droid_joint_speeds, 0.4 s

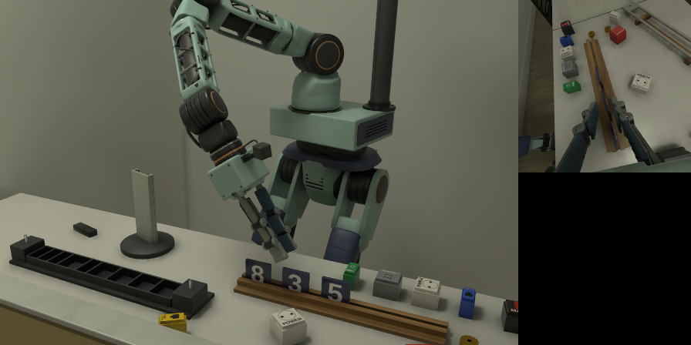R joints 26 67 55 95 -24 40 102, 509 254 104, -13 55 -83, 97 23 0, 28. Torso joints 374. Base. Camera 1156 740 515, -73 -61 -32, -64 77 0

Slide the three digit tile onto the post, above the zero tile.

[-0.02, 0.03, -0.01, -0.04, 0.00, 0.03, -0.02, 0.80, 0.000, 0.000, 0.000, 0.000]
